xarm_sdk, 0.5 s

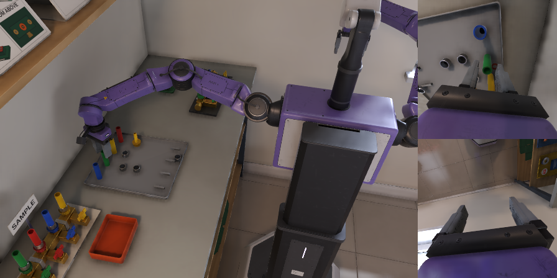R 544 -59 291, 0 0 -100, 0 100 0, 94. L -74 802 80, 0 0 -100, 30 95 0, 38. Base. Camera -910 156 1046, 71 19 -68, 26 -97 -1
right.set_servo_cartesian([544.1, -59.5, 291.1, 180.0, 0.0, 179.9])
right.set_gripper_position(850)
left.set_servo_cartesian([-74.4, 802.4, 79.7, -180.0, -0.2, 162.5])
left.set_gripper_position(347)
base.move(0.0, 0.0, 0.0)

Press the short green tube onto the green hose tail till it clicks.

right.set_servo_cartesian([544.1, -59.2, 291.1, 180.0, 0.0, 179.9])
left.set_servo_cartesian([-74.6, 803.1, 47.2, -180.0, -0.2, 162.4])
base.move(0.1, 0.0, 0.0)
